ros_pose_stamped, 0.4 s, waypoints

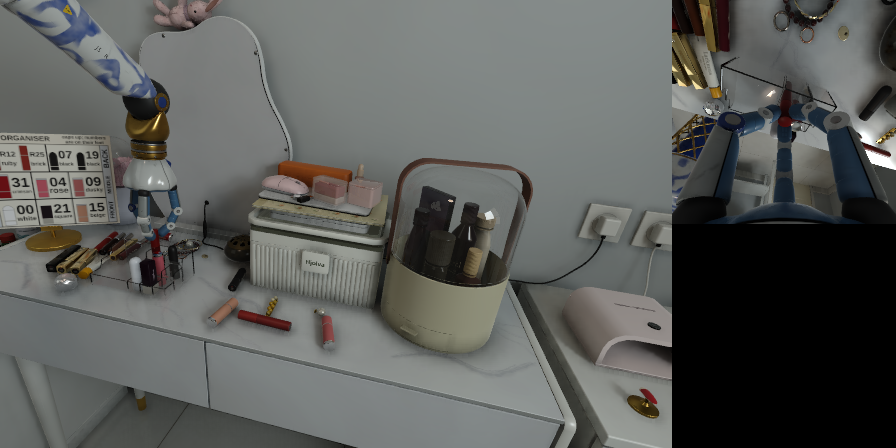R 530 115 102, -7 -2 -100, 46 -89 -1, 13, tips 0 -13 146, 13 8 146, -13 8 146. Base. Camera 370 -594 419, 63 67 -39, 75 -65 9
pose: {position: {x: 0.5304, y: 0.1153, z: 0.1018}, orientation: {x: 0.971, y: 0.236, z: -0.038, w: 0.003}}
gripper: {position: 0.0128}
thumb: {thumb_x: 0.0000, thumb_y: -0.0129, thumb_z: 0.1465}
index: {index_x: 0.0131, index_y: 0.0078, index_z: 0.1463}
middle: {middle_x: -0.0127, middle_y: 0.0081, middle_z: 0.1464}
base: {forward: 0.0000, left: 0.0000, turn_left: 0.000}

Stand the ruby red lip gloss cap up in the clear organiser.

pose: {position: {x: 0.5305, y: 0.1154, z: 0.1017}, orientation: {x: 0.971, y: 0.236, z: -0.038, w: 0.003}}
gripper: {position: 0.0182}
thumb: {thumb_x: 0.0000, thumb_y: -0.0155, thumb_z: 0.1469}
index: {index_x: 0.0158, index_y: 0.0092, index_z: 0.1467}
middle: {middle_x: -0.0153, middle_y: 0.0095, middle_z: 0.1468}
base: {forward: 0.0000, left: 0.0002, turn_left: 0.000}
